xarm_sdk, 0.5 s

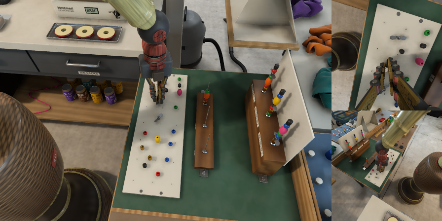R 563 139 26, 0 0 -100, 100 6 0, 7. Camera 514 -365 665, 9 57 -82, 99 -16 -1
arm.set_servo_cartesian([562.5, 139.3, 26.0, -179.9, 0.0, 93.4])
arm.set_gripper_position(44)

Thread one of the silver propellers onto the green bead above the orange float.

arm.set_servo_cartesian([563.1, 139.6, 36.1, -180.0, -0.1, 93.4])
arm.set_gripper_position(1)
